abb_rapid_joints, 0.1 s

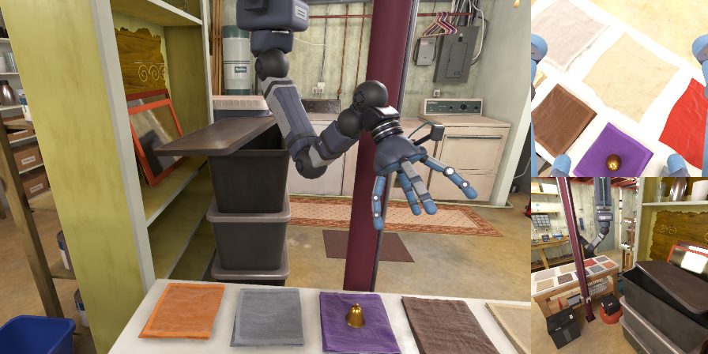R joints -55 34 110 -1 -106 136, 319 461 421, 36 51 -78, 27 -86 -44, 150, tips 0 -86 147, 86 0 147, 0 85 147, -86 0 146. Torso joints 631. Base. Camera 911 409 677, -85 -40 -35, -43 90 0
MoveAbsJ [-55.3,34.4,110.3,-1.3,-105.7,136.2], vmax, fine, tool0;
g_MoveTo 150.1;
Set_thumb [0.0,-86.1,146.5];
Set_index [86.2,0.3,146.6];
Set_middle [0.0,85.3,146.8];
Set_ring [-86.2,-0.4,146.5];
Set_torso [631.3];
Set_base [0.0,0.0,0.0];

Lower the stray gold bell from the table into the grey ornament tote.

MoveAbsJ [-55.5,33.2,109.8,-1.5,-106.2,136.3], vmax, fine, tool0;
Set_thumb [0.0,-81.1,146.5];
Set_index [81.7,0.3,146.6];
Set_middle [0.0,81.3,146.8];
Set_ring [-81.2,-0.4,146.5];
Set_base [0.1,0.0,0.0];
